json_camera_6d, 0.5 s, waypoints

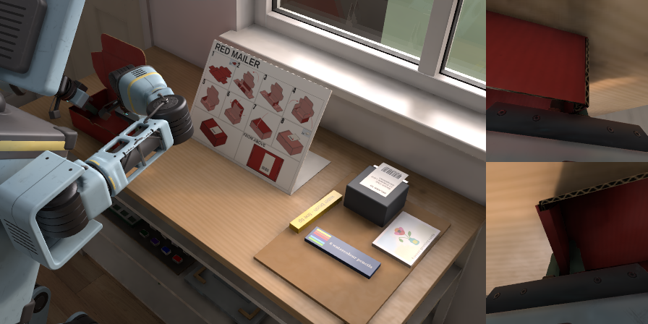R -316 -73 1643, 5 74 67, -78 -39 49, 9. L -487 -168 1745, 35 36 86, -78 -41 48, 9. Base. Camera 1009, 0 -77 -64
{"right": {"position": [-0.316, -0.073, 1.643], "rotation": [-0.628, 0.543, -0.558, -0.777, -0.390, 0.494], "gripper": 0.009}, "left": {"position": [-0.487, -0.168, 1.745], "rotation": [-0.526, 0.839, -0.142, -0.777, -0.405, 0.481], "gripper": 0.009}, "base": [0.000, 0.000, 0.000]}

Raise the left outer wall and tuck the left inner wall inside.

{"right": {"position": [-0.315, -0.064, 1.649], "rotation": [-0.626, 0.543, -0.560, -0.777, -0.374, 0.507], "gripper": 0.008}, "left": {"position": [-0.486, -0.150, 1.760], "rotation": [-0.536, 0.831, -0.148, -0.771, -0.411, 0.486], "gripper": 0.007}, "base": [0.000, 0.000, 0.000]}
